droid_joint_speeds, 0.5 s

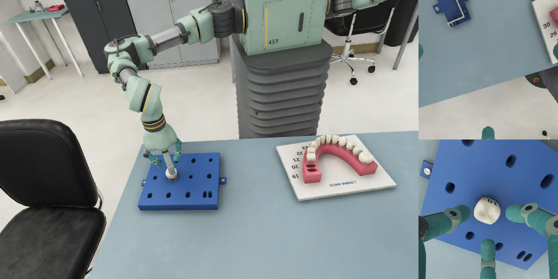R joints 80 72 -83 99 -127 106 96, 445 -458 88, 0 0 -100, 22 98 0, 45, tips 0 -30 147, 26 15 146, -26 15 147. L joints 116 39 -107 69 -112 120 -103, 575 322 291, 0 0 -100, 0 -100 0, 142, tips 0 82 147, 71 -41 147, -71 -41 147. Torso joints 296. Base. Camera 987 -313 628, -76 -1 -65, 9 99 -13

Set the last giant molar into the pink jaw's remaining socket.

[-0.10, -0.01, 0.00, -0.03, 0.02, -0.11, 0.03, 0.68, 0.000, 0.000, 0.000, 0.000, 0.000, 0.000, 0.000, 0.000, 0.000, 0.00, 0.00, 0.00, 0.01, 0.00, 0.00, 0.00, 0.00, 0.000, 0.000, 0.000, 0.000, 0.000, 0.000, 0.000, 0.000, 0.000, 0.000, 0.000, 0.000, 0.000]
